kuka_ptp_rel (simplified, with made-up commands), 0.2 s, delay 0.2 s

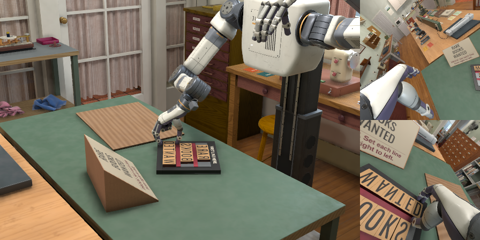R joints 33 20 -60 105 1 -107 90, 496 -95 34, 0 0 -100, 81 -59 0, 47, tips 16 14 125, 24 76 125, 6 77 125, -10 41 59, -22 41 54. L joints 115 70 -72 108 88 -98 37, 478 347 500, 0 0 -100, -100 0 0, 96, tips 15 12 123, 21 -106 124, 4 -106 125, -13 -107 122, -28 -104 102. Torso joints 798. Base. Camera 1408 1172 744, -56 -74 -37, -80 60 1

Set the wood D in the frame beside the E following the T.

R: PTP_REL {A1 0.12, A2 0.09, A3 0.16, A4 -0.04, A5 0.15, A6 0.06, A7 -0.16}
R: GRIP(47.8)
R: SET_ring({ring_x 0.1, ring_y -0.4, ring_z 1.0})
R: SET_little({little_x 0.0, little_y 0.5, little_z 1.6})
